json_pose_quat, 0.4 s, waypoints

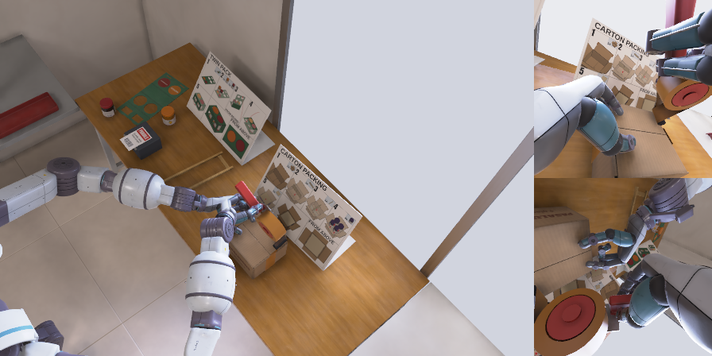R 937 -177 278, 93 -16 -33, 0 90 -44, 18, tips 17 38 153, 30 73 153, 5 79 155. L 914 -153 125, 13 -86 -49, -99 -13 -3, 30, tips 25 -24 153, 22 -94 154, 9 -54 91. Base. Camera 369 -836 1828, 37 39 -84, 78 -63 5
{"right": {"position": [0.937, -0.177, 0.278], "rotation": [0.547, -0.130, 0.805, -0.188], "gripper": 0.018, "thumb": [0.017, 0.038, 0.153], "index": [0.030, 0.073, 0.153], "middle": [0.005, 0.079, 0.155]}, "left": {"position": [0.914, -0.153, 0.125], "rotation": [0.321, 0.644, -0.577, 0.387], "gripper": 0.030, "thumb": [0.025, -0.024, 0.153], "index": [0.022, -0.094, 0.154], "middle": [0.009, -0.054, 0.091]}, "base": [0.000, 0.000, 0.000]}

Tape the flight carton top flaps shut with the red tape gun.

{"right": {"position": [0.940, -0.177, 0.278], "rotation": [0.531, -0.138, 0.813, -0.195], "gripper": 0.003, "thumb": [0.021, 0.071, 0.141], "index": [0.030, 0.059, 0.148], "middle": [0.006, 0.061, 0.147]}, "left": {"position": [0.914, -0.154, 0.121], "rotation": [0.320, 0.644, -0.578, 0.386], "gripper": 0.033, "thumb": [0.021, -0.021, 0.153], "index": [0.021, -0.095, 0.154]}}
